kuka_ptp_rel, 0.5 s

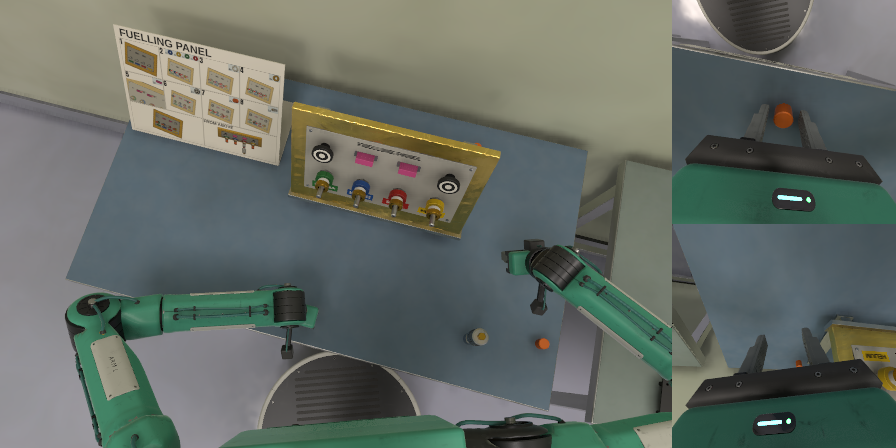R joints -1 82 -23 124 55 -61 44, 447 -442 148, 32 -1 -95, 0 100 -1, 51. L joints 53 32 -99 116 49 -80 71, 361 85 19, 0 0 -100, 33 95 0, 44. Torso joints 807. Base. Camera 239 -5 1324, 26 -2 -97, -8 -100 0

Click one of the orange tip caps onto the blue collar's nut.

L: PTP_REL {A1 0.02, A2 -0.04, A3 -0.02, A4 0.09, A5 -0.20, A6 -0.14, A7 0.15}
L: GRIP(0.2)
